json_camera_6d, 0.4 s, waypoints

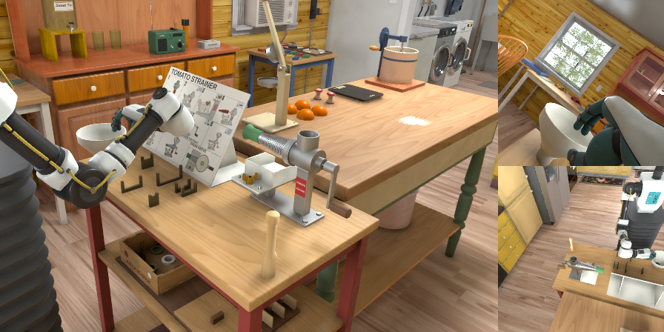R -379 -98 1306, -58 52 62, -63 -78 7, 28, tips 15 25 125, 24 68 126, 6 68 125, -10 41 66, -22 39 59. Base. Camera 620, 4 -90 -43
{"arm": {"position": [-0.379, -0.098, 1.306], "rotation": [-0.521, 0.350, -0.779, -0.626, -0.776, 0.070], "gripper": 0.028, "thumb": [0.015, 0.025, 0.125], "index": [0.024, 0.068, 0.126], "middle": [0.006, 0.068, 0.125], "ring": [-0.010, 0.041, 0.066], "little": [-0.022, 0.039, 0.059]}, "base": [0.000, 0.000, 0.000]}

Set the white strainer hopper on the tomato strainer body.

{"arm": {"position": [-0.396, -0.069, 1.331], "rotation": [-0.522, 0.349, -0.778, -0.626, -0.776, 0.072], "gripper": 0.028, "thumb": [0.015, 0.025, 0.125], "index": [0.023, 0.068, 0.126], "middle": [0.006, 0.068, 0.125], "ring": [-0.010, 0.041, 0.067], "little": [-0.021, 0.039, 0.059]}, "base": [0.000, 0.000, 0.000]}
